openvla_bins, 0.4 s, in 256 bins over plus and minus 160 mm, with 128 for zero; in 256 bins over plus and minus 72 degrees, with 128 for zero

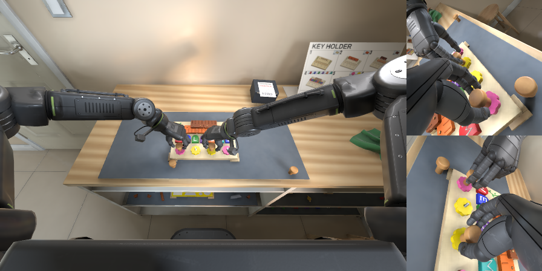R 34 45 593, 2 60 80, -89 -35 28, 29, tips 14 19 104, 20 59 106, 4 61 105, -8 35 47, -18 35 43. L -96 39 596, -1 58 81, -100 -8 4, 29, tips 14 -18 105, 20 -60 105, 5 -59 105, -8 -35 47, -18 -35 43. Base. Head 0 54. Camera 570, 0 -59 -81

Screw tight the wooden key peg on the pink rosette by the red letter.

128 127 128 129 111 106 89 128 128 128 128 128 128 128 128 128 128 128 129 128 128 128 128 128 128 128 111 105 92 128 128 128 128 128 128 128 127 128 128 128 129 128 128 129 128 128 128 128 128
